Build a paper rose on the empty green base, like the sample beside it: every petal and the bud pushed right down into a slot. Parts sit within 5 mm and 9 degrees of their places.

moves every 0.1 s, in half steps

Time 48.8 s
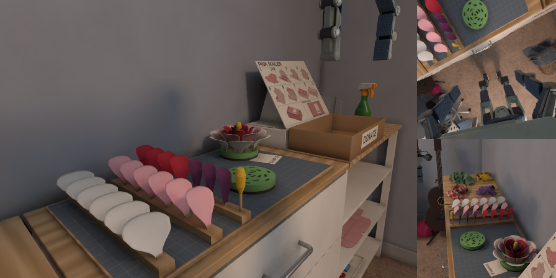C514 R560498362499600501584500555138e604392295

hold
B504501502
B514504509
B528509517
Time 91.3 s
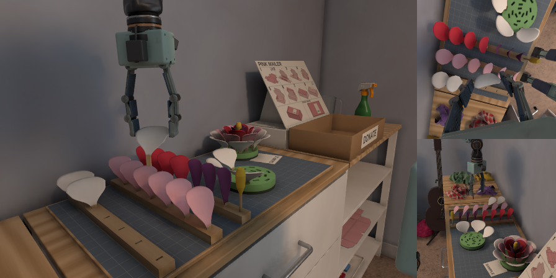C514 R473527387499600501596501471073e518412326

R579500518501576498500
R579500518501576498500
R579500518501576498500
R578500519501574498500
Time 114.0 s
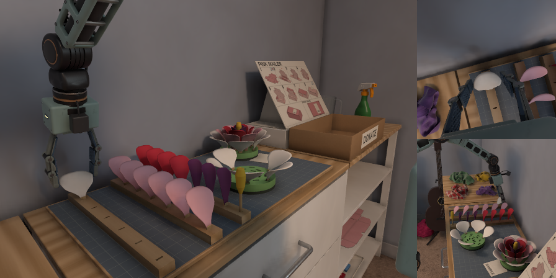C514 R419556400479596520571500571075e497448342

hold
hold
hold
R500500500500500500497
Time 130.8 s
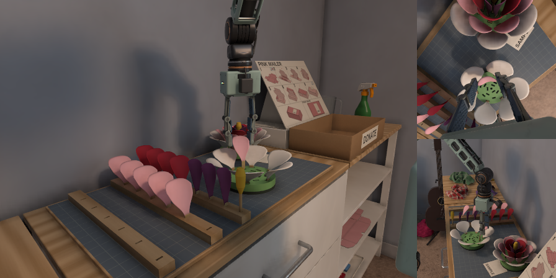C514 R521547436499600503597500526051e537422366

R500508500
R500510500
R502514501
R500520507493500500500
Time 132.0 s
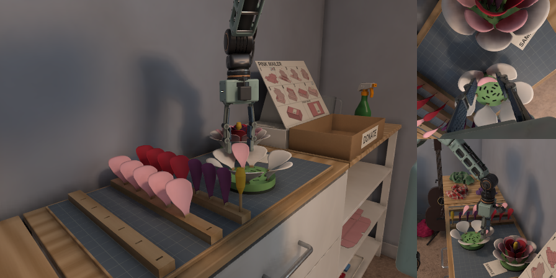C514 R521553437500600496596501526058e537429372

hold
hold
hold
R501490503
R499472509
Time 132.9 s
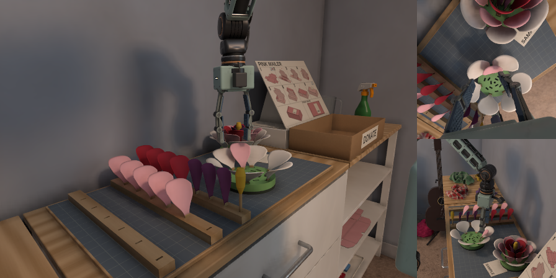C514 R515543430499600497595502533066e536421365

R435490394503474499500
R434498391501472498500
R435500394500470500500
R433500393500468500500
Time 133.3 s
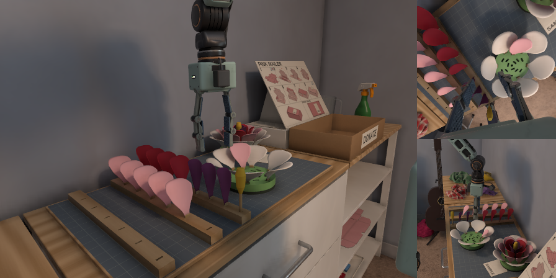C514 R501541407500600499586500552066e532413351

R435500394500470500500
R435502394502474501500
R440504402502478501500
R450506418500484500500
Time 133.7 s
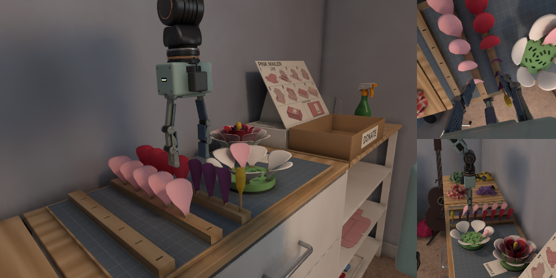C514 R488542386500600500575500566066e529409339

R465508444497490501500
R481510471e485504486
R491510487e489504491
R498504496500500500500e497502498
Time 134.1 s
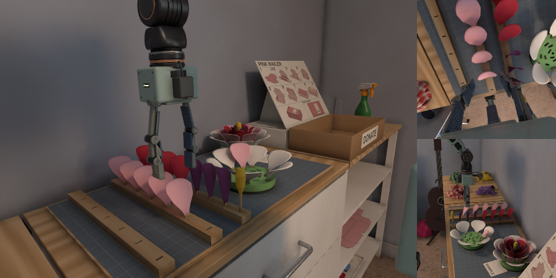C514 R482544376500600500570500571066e525409335

hold
hold
hold
hold
R502522501500500500510
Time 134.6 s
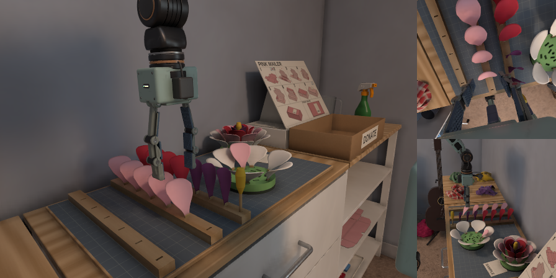C514 R482544376500600500570500571066e526409336

R503542502
R501548503
R501540503
R500522500
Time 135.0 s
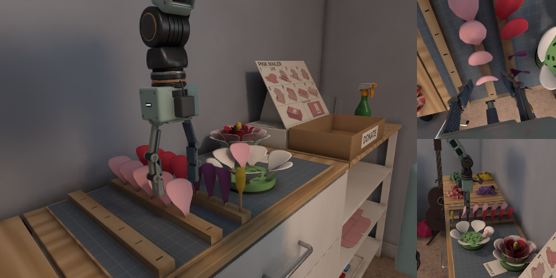C514 R482553376500600500570500571076e521414339

R500508500
hold
hold
R500500500500500500476
hold
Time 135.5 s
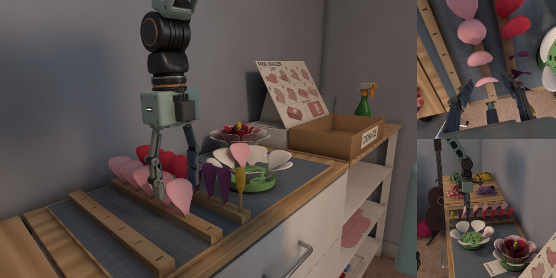C514 R482554376500600500570500571076e521414339

hold
hold
hold
hold
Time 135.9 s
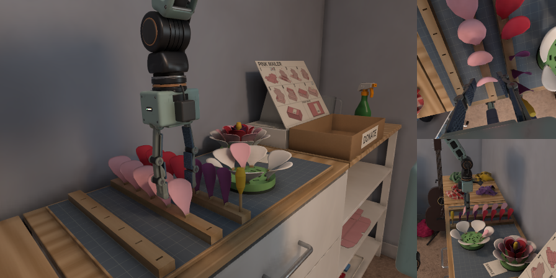C514 R482554376500600500570500571057e521414339

R500500500500500500492
R500496500
hold
hold
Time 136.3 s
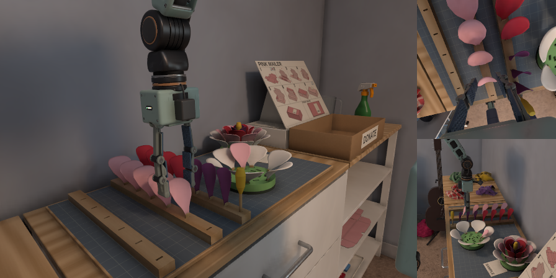C514 R482553376500600500570500571051e521414339

hold
hold
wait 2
R500498500
hold
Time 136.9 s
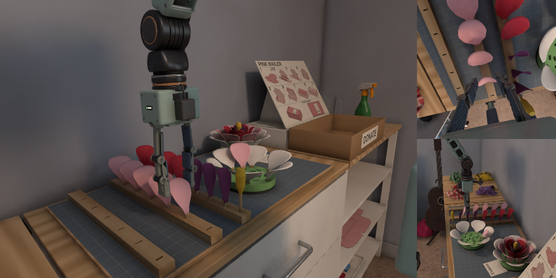C514 R482553376500600500570500571050e521414339

hold
hold
R500480500
R502454501
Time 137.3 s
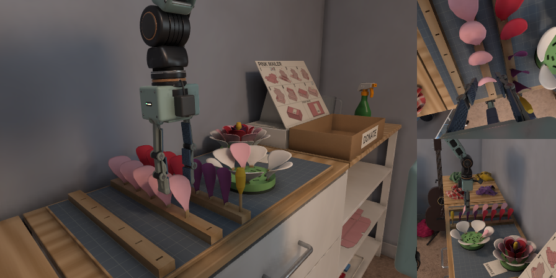C514 R482550376500600500570500571050e522413339

R505420508500494500500
R512398522500488500500
R527398551502480501500
R540414578502474501500
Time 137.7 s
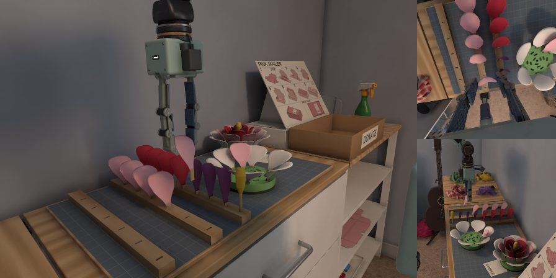C514 R486530383499600501562500578050e533404335

R550444599500468500500
R556472612499466502500
R559498612499466502500
R559512614502468501500
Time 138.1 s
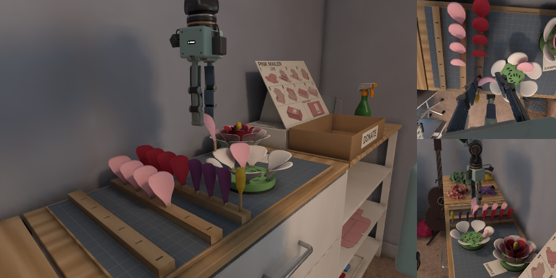C514 R497524404498600500543501590050e540405344

R555536607502470501500
R547558592502474501500
R532574561502484501500
R517576530502492501500
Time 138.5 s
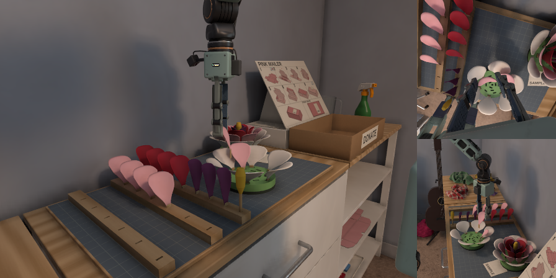C514 R507535424497600500526501597050e541414360

R503556509
R501534503
R500514500
R499504497
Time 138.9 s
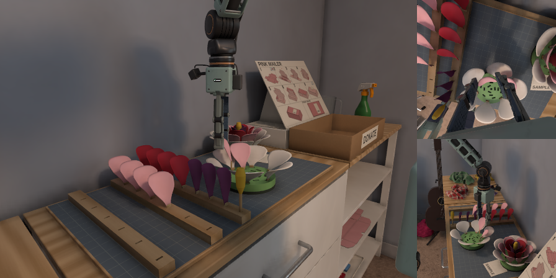C514 R507544425497600500525500597050e540418364

hold
hold
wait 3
R508508498
R513514499
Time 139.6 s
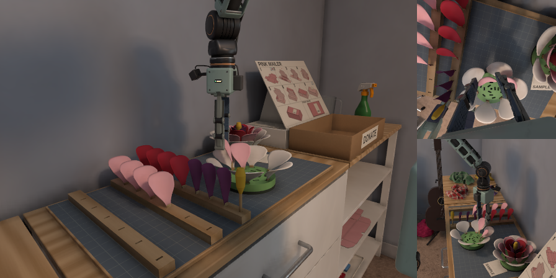C514 R508545424497600501525500597050e540418364

R510516499
R502512501
R498510499
R498508499
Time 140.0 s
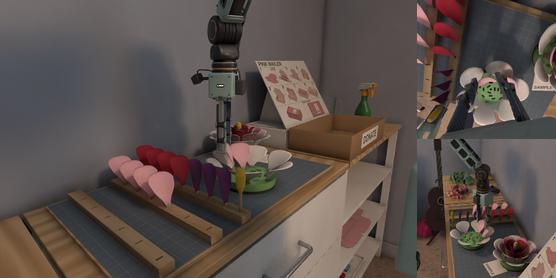C514 R509548424497600501525500597050e540419365

R500510500
R499512502
R494520501500500493500
R490524501500500486500
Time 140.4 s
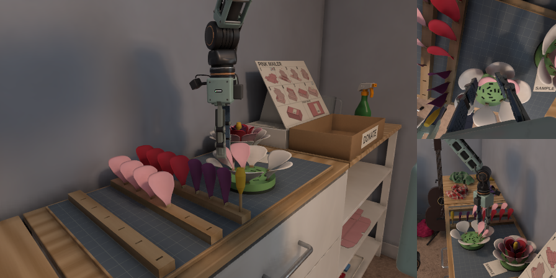C514 R508550425500600501525499597050e538421366

R491518499499500487500
R497510501499500494500
R502502501
R502502501502500501490
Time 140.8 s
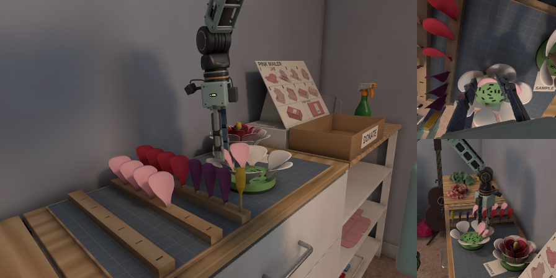C514 R507552425505600500525499597052e534424366

R500502500500500500490
R500502500500500500504
R500502500500500500517
hold
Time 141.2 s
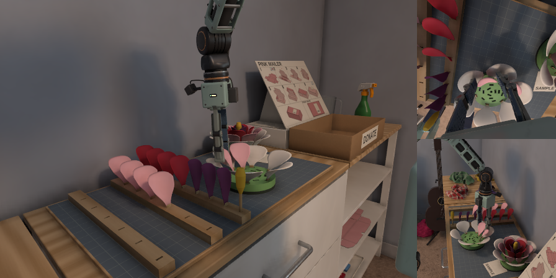C514 R507553424505600500525499597061e534424366

hold
hold
R500496500
R496484502
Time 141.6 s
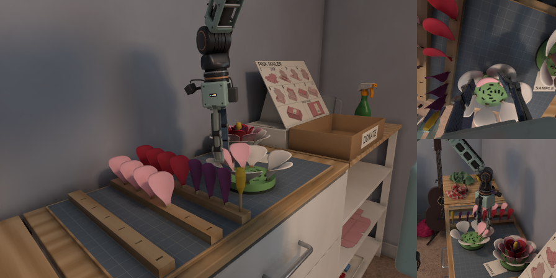C514 R507552425505600500525499597066e534424366

R488470500
R475456484500508500500
R460448462500516500500
R443462437501524503500
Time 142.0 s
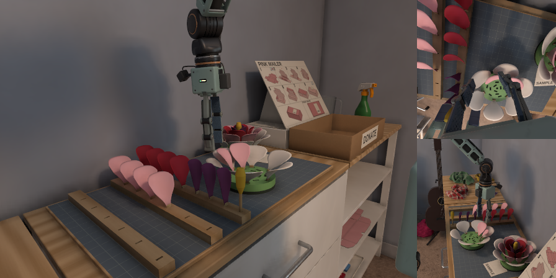C514 R501542419504600500533498594066e533420361

R429482421501532503500
R421496416501538503500
R423500417501538503500e458492447
R425502416501536503500
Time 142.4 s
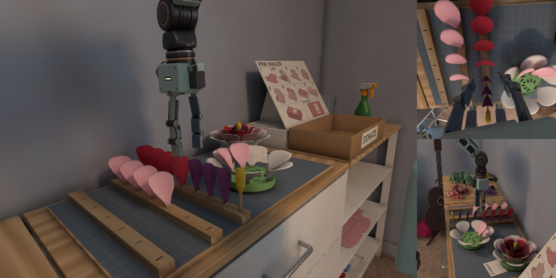C514 R484541401501600500557499582066e526416349

R426502419501534503500
R440506435499526502500
R454508449499516502500
R472510470
